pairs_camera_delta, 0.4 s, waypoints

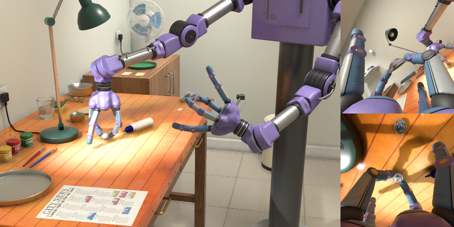R -265 79 1937, -1 97 26, 92 11 -36, 28, tips 0 -24 179, 123 0 174, 0 24 179, -122 0 174. L 75 -50 1642, -86 -51 6, 21 -25 94, 57, tips 0 39 178, 122 0 175, 0 -38 178, -116 0 177. Camera 681, -1 -95 -30

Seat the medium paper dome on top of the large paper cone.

R: position x=+14 y=-45 z=-29 rotation rx=+0.0 ry=-0.3 rz=-0.3 grip=-15 thumb thumb_x=+0 thumb_y=+5 thumb_z=-2 index index_x=-2 index_y=+0 index_z=+1 middle middle_x=+0 middle_y=-7 middle_z=-3 ring ring_x=+0 ring_y=+0 ring_z=+0 | L: position x=-1 y=+0 z=+0 rotation rx=-0.7 ry=-0.1 rz=+0.0 grip=-15 thumb thumb_x=+0 thumb_y=-4 thumb_z=-2 index index_x=+6 index_y=+0 index_z=-5 middle middle_x=+0 middle_y=+8 middle_z=-3 ring ring_x=+0 ring_y=+0 ring_z=+0
